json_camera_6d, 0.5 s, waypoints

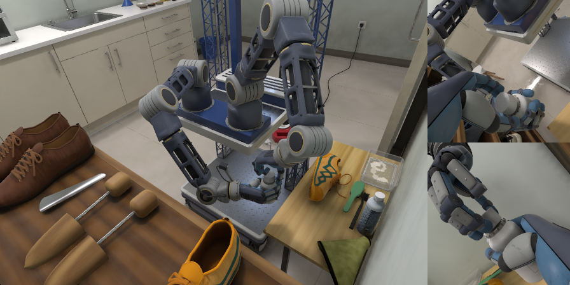R 192 119 803, 88 -43 20, 42 50 -76, 7, tips 13 28 101, 19 51 102, 4 43 100, -10 46 99. L 162 96 765, 9 78 62, 70 39 -60, 47, tips 12 -9 104, 20 -69 106, 5 -69 105, -8 -34 55. Camera 787, -9 -79 -61
{"right": {"position": [0.192, 0.119, 0.803], "rotation": [-0.225, -0.751, -0.620, 0.420, 0.500, -0.758], "gripper": 0.007, "thumb": [0.013, 0.028, 0.101], "index": [0.019, 0.051, 0.102], "middle": [0.004, 0.043, 0.100], "ring": [-0.010, 0.046, 0.099]}, "left": {"position": [0.162, 0.096, 0.765], "rotation": [0.708, -0.485, 0.513, 0.700, 0.393, -0.596], "gripper": 0.047, "thumb": [0.012, -0.009, 0.104], "index": [0.020, -0.069, 0.106], "middle": [0.005, -0.069, 0.105], "ring": [-0.008, -0.034, 0.055]}}

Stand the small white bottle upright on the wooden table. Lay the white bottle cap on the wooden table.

{"right": {"position": [0.192, 0.117, 0.802], "rotation": [-0.230, -0.745, -0.626, 0.420, 0.504, -0.754], "gripper": 0.000, "thumb": [0.017, 0.061, 0.084], "index": [0.017, 0.032, 0.095], "middle": [0.004, 0.042, 0.099], "ring": [-0.010, 0.041, 0.098]}, "left": {"position": [0.162, 0.096, 0.766], "rotation": [0.709, -0.479, 0.517, 0.700, 0.392, -0.597], "gripper": 0.011, "thumb": [0.014, -0.028, 0.102], "index": [0.019, -0.056, 0.105], "middle": [0.005, -0.056, 0.104], "ring": [-0.008, -0.034, 0.054]}}
